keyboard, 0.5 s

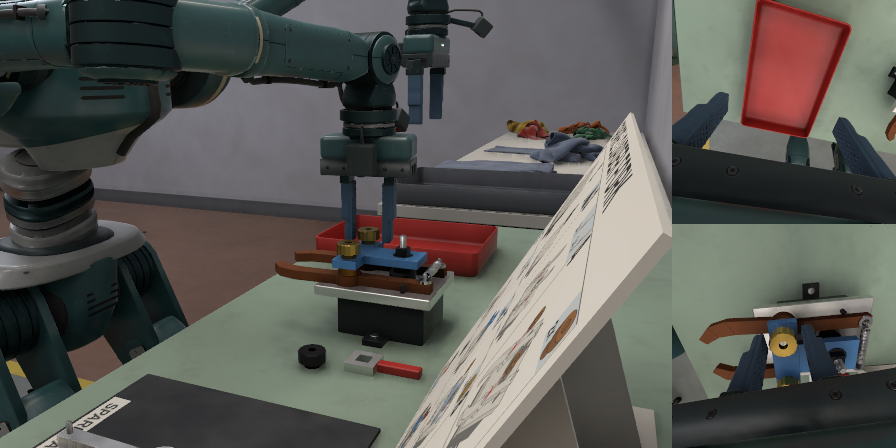R 39 191 738, 0 100 0, 96 0 -29, 37. L 145 63 997, 0 100 0, -40 0 -92, 110. Base. Camera 294, 0 24 97, 100 2 0

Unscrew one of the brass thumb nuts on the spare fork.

R> x15
